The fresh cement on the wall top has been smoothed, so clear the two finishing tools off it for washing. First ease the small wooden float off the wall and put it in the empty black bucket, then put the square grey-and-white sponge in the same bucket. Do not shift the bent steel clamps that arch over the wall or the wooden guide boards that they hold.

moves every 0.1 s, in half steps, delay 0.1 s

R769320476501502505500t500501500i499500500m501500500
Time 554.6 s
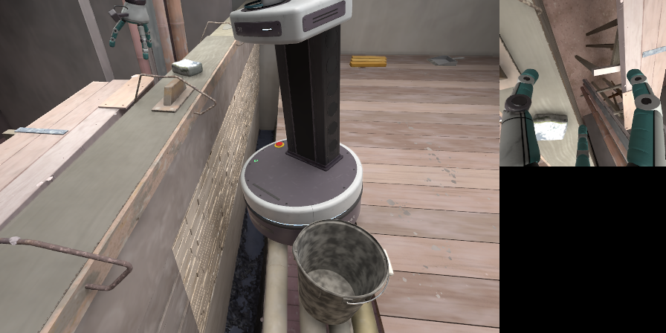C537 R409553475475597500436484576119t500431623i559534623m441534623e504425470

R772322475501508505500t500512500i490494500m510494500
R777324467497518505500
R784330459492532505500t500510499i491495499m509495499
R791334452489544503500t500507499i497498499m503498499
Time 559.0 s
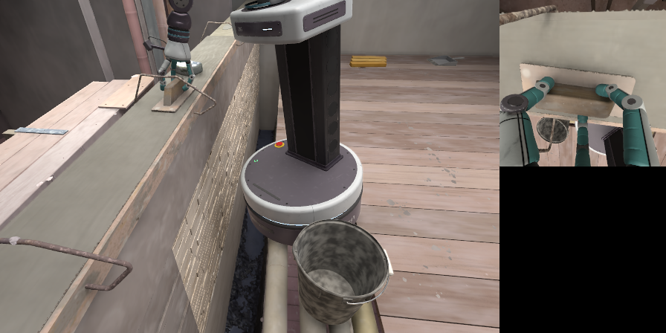C537 R442574450479597488555521581053t500452623i523513623m478513623e492438453

Ri495497500m504498500
Ri495497500m504498500
Ri499500500m504498500
Rt500506500i495497498m505497498
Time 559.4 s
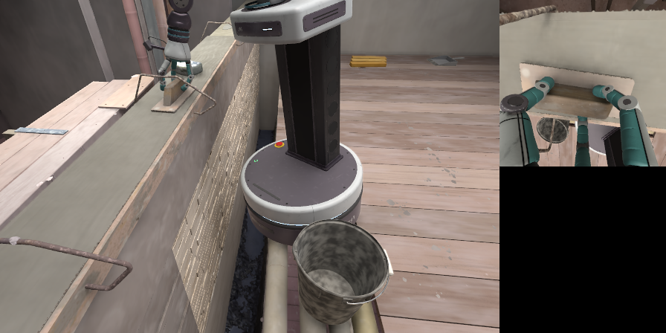C537 R442574450479597488555521581048t500452623i519511624m481511623e492437453

Rt500513499i488493494m511493494
Rt500518498i481489490m518490490
R754380462510506506500t500515498i480489489m519489489
hold
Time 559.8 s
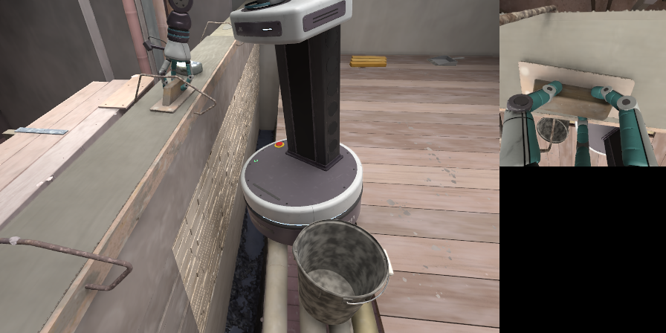C537 R442574450479597488555521581036t500465622i517510622m483510623e492437453

hold
hold
Rt500504499i483490490
R753378476
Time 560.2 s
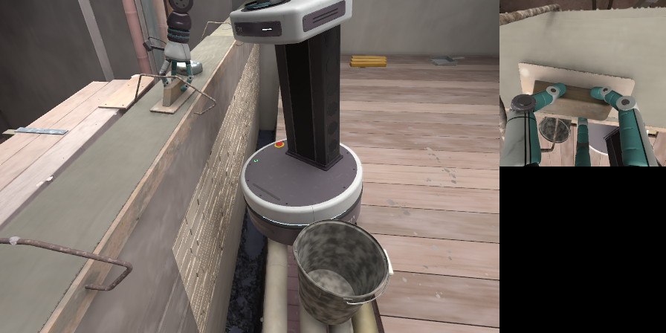C537 R443574449479597487555522580034t500468622i516509622m482510623e493438452

R752366482514504504500
R750354492
R744348510516504505500
R740346528517502506500
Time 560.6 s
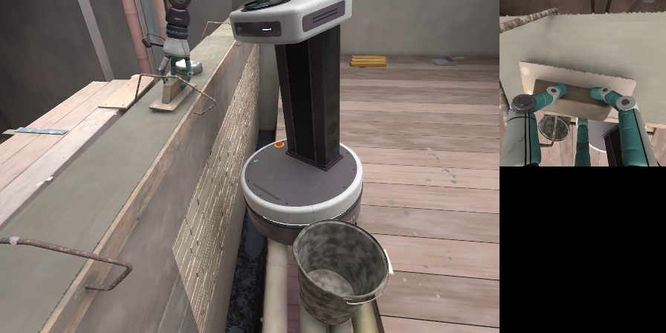C537 R442571451481597489556520580033t500469622i516509622m482510623e494435454

R736344542517502506500
R735342549516504508500
R732328549515504509500
R731306544513502510500
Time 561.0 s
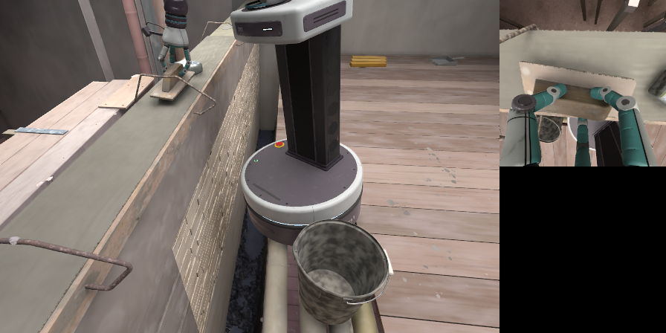C537 R439566464480598495556516582033t500469622i516509622m482510623e498430462

R727266527511502516500
R723232502507502523500
R720216460506492529500
R725224419503480530500
